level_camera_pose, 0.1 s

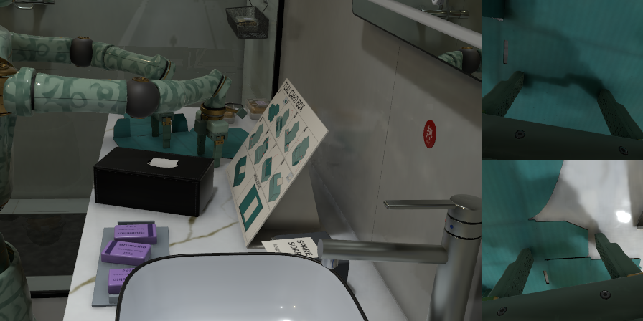R -60 642 1646, -6 100 6, 51 8 -86, 80. L -209 643 1781, 1 100 0, 42 0 -91, 96. Base. Camera 658, 2 37 93, 100 -5 0
R485661662494600506551508414080 L448661695501600500542500409096 B500500500

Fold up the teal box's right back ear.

R485662663493600506551508414080 L448664695499600501542501409096
